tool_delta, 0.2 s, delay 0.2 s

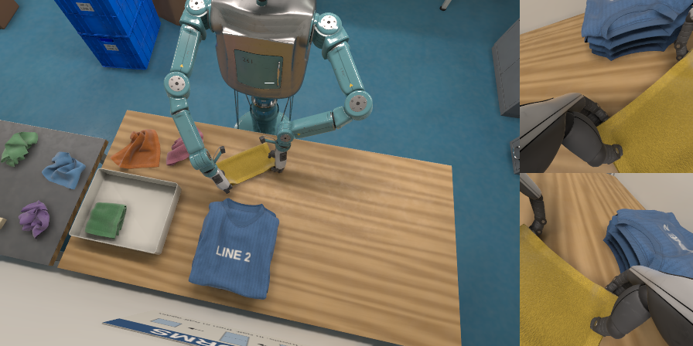R -163 1171 430, 3 93 37, 46 32 -83, 34, tips 15 22 125, 21 71 125, 4 72 125. L 43 1171 517, -35 88 32, -30 -43 85, 35, tips 15 -22 124, 21 -72 125, 4 -72 125. Base. Camera 1982, -1 93 37, 100 1 0

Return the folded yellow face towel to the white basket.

R501499496500500500506t500497500i500502500m500502500 L501501496500500500505t500503500i500498500m500497500 B500500500
